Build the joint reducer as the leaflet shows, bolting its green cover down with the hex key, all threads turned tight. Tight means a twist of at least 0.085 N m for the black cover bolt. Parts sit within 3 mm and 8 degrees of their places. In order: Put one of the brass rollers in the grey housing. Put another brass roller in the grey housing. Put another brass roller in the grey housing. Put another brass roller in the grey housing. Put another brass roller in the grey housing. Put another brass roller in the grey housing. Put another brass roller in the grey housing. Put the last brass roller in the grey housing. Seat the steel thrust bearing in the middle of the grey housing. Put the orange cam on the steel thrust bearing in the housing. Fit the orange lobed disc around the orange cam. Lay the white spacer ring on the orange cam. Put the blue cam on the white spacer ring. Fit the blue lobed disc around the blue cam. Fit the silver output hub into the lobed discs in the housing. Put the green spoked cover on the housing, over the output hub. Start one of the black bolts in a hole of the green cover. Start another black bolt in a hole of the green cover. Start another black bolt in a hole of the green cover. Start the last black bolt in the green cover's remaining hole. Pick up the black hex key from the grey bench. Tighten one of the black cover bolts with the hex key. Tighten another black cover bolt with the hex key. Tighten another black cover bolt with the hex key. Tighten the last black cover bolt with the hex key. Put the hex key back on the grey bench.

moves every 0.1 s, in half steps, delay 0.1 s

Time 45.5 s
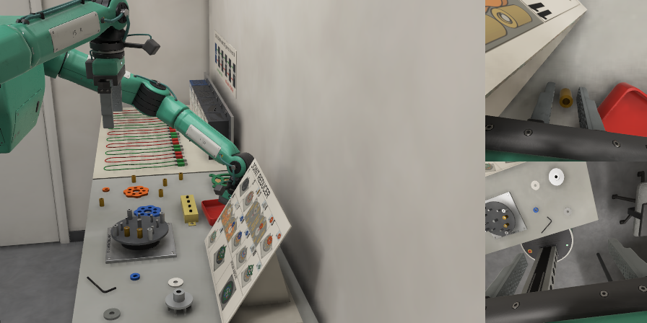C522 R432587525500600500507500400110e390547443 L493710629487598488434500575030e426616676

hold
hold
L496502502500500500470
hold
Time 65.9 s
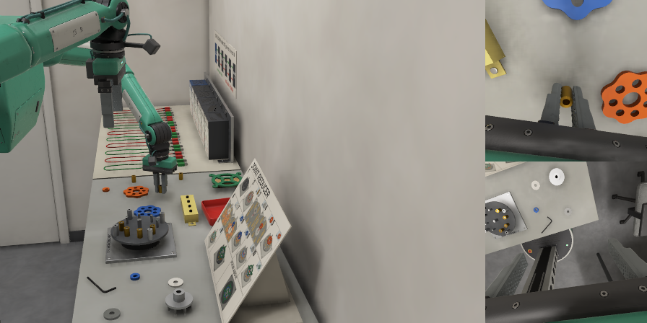C522 R432587525500600500507500400110e391547443 L429705692500600500404500529014e375596744

L509426402e548490481
L511442386
L513456378500502502500
L512466374
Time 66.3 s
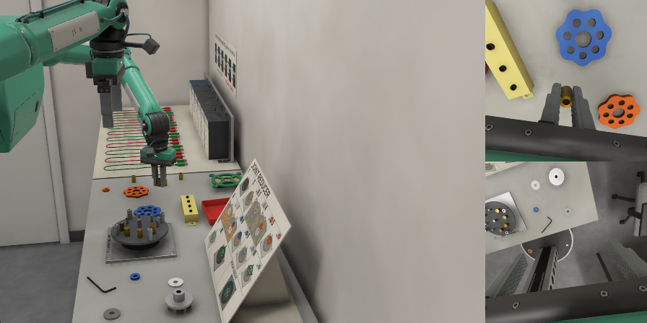C522 R432587525500600500507500400110e391547443 L432691671500600500404500529014e383594741

L512474370500502500500
L512480372500502498500e588526424
L512486370e587526414
L512492370498502500500e582528404
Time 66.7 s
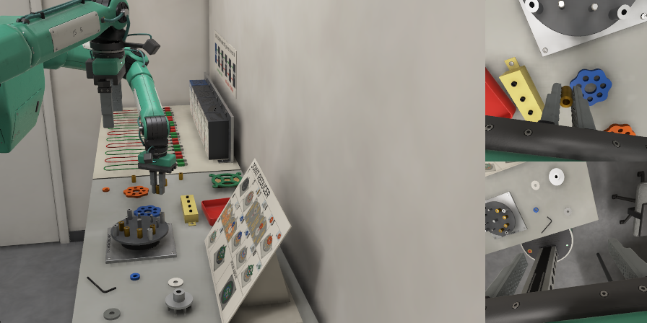C522 R432587525500600500507500400110e391547443 L435686644500600501405500530014e401599728

L512500376
L509506386
L507510417
L502512445
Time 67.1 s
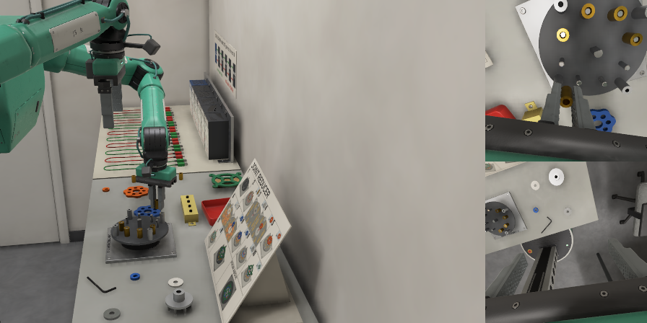C522 R432587525500600500507500400110e390547443 L438686618499600500405499531014e416605707

L501508476500500498500
L499502494
hold
hold
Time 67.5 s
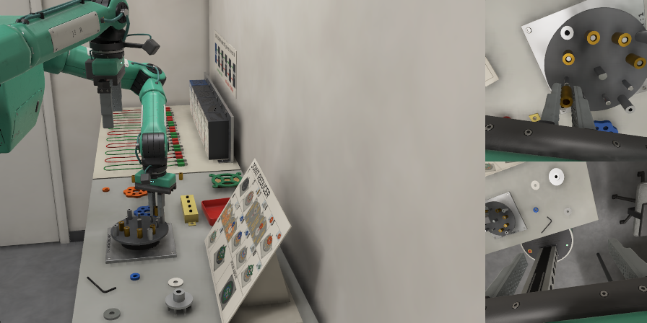C522 R432587525500600500507500400110e390547443 L438688613500600500405500531014e420608701

hold
hold
L496498504
hold
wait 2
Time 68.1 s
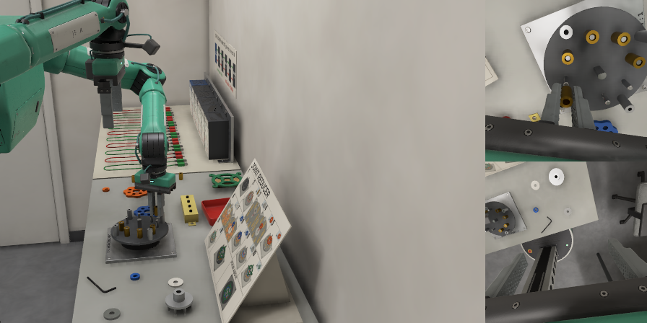C522 R432587525500600500507500400110e390547443 L438688614500600500405500531014e419608701

hold
L498504502
L498510502500500498500
L496514502
L496514500
